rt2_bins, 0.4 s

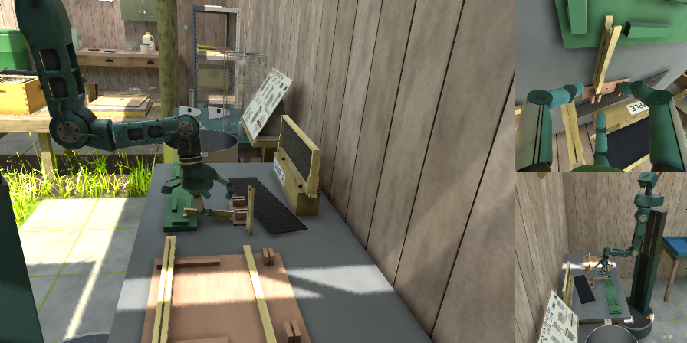R 401 -180 72, 57 8 -82, 70 47 54, 61, tips 0 -39 153, 34 19 153, -33 19 153. Base. Camera -162 -922 554, 65 66 -38, 73 -68 5

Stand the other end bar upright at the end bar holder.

0 126 139 127 103 170 159 150 128 128 128 128 128 128 128 128 128 128 128 128
